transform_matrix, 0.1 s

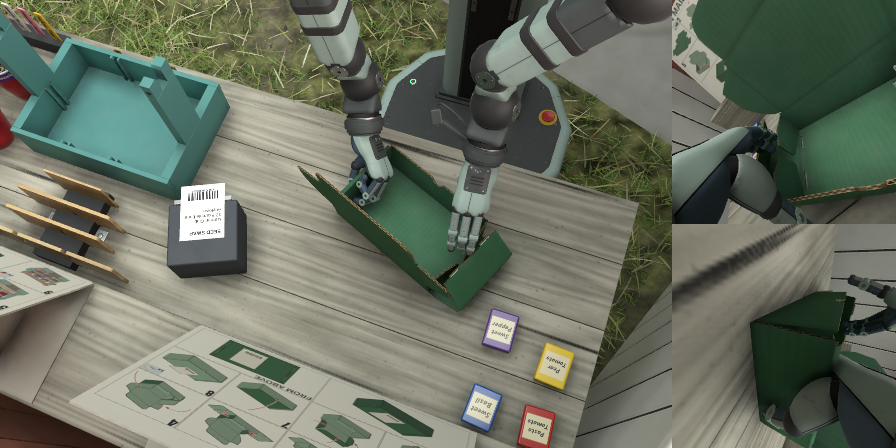R 497 -93 21, 61 -33 -72, 40 91 -8, 8, tips 13 24 104, 18 45 106, 3 46 105, -10 40 52. L 497 91 74, 6 0 -100, -99 -9 -6, 81, tips 2 7 103, 18 -102 96, 3 -93 101, -11 -103 94. Base. Camera 920 149 1111, -30 -22 -93, -36 93 -10
right matrix: -0.682 0.396 0.614 0.497 0.238 0.915 -0.326 -0.093 -0.691 -0.077 -0.719 0.021; gripper: 0.008; thumb: 0.013 0.024 0.104; index: 0.018 0.045 0.106; middle: 0.003 0.046 0.105; ring: -0.010 0.040 0.052
left matrix: 0.094 -0.994 0.062 0.497 -0.996 -0.094 0.003 0.091 0.003 -0.062 -0.998 0.074; gripper: 0.081; thumb: 0.002 0.007 0.103; index: 0.018 -0.102 0.096; middle: 0.003 -0.093 0.101; ring: -0.011 -0.103 0.094
base: 0.000 0.000 0.000

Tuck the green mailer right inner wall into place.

right matrix: -0.673 0.405 0.619 0.497 0.241 0.911 -0.334 -0.094 -0.699 -0.075 -0.711 0.018; gripper: 0.000; thumb: 0.013 0.030 0.103; index: 0.018 0.047 0.106; ring: -0.009 0.039 0.051
left matrix: 0.094 -0.994 0.061 0.497 -0.996 -0.094 0.003 0.091 0.003 -0.061 -0.998 0.074; thumb: 0.002 0.008 0.103; ring: -0.010 -0.104 0.094
